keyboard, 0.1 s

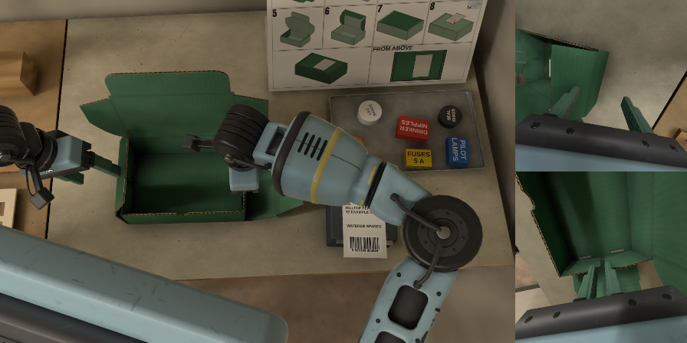R -39 906 312, -2 100 3, -6 -4 100, 15. L -310 882 307, 41 91 2, -91 41 -3, 76. Base. Camera 978, -1 94 33, 100 1 0

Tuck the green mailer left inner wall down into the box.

-
